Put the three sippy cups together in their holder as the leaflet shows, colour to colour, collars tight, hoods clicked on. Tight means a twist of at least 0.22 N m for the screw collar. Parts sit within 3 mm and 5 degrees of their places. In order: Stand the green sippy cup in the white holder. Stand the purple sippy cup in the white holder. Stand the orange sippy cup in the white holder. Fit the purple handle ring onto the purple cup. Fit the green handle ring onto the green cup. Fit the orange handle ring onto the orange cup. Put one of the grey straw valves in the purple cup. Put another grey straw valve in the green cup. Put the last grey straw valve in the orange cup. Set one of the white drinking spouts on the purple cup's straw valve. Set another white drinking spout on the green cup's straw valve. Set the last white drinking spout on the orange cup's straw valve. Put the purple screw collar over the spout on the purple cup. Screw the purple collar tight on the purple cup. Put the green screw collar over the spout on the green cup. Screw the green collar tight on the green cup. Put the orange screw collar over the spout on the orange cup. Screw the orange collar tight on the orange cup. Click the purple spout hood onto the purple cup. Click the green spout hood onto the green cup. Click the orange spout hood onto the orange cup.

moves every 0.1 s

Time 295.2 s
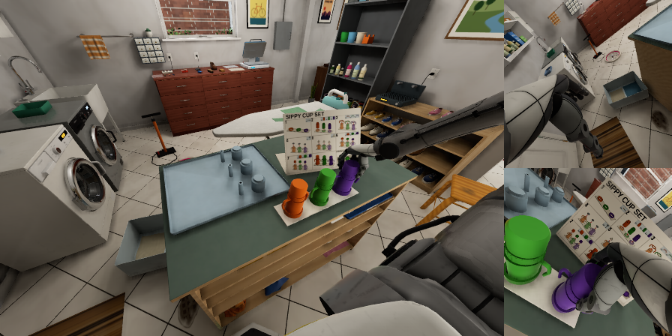C540 R601615384501600502454499589052t512510634i527578635m506577634r489547559e620503303 L341584253500600500545500411104t509510633i525388635m506387635r489387631e366580158 E473540

Rt505551486
Rt505551486
R505511497t505551486
R506506497499500501500t505551486
R504504497499498501500t505550486
R503503497499496501500t505550486
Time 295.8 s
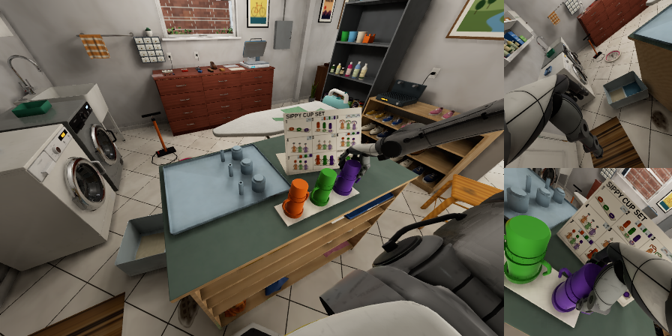C540 R601615383501600501453499588052t512510634i526579635m506578634r489547560e624506298 L341583253500600500545500411104t509510633i525388635m506387635r489387631e366580157 E473540

R501501497499493500500t505550486
R501502497499489500500t505550486
R500502497498486500500t505550486
R500502497498483500500t505549486
R500502497499481500500t505549486
